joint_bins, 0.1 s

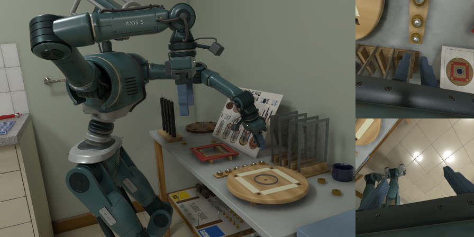R joints -11 117 19 100 117 -92 18, 386 -429 1110, 0 0 -100, 0 -100 0, 110. L joints 87 2 -113 54 -100 66 -99, 617 40 837, 31 14 -94, -38 93 1, 22. Torso joints 382. Base. Camera 482 -1161 1251, -16 96 -23, 99 15 -8

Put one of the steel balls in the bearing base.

128 128 128 128 128 128 128 255 124 127 126 125 125 125 129 51 128 128 128 128
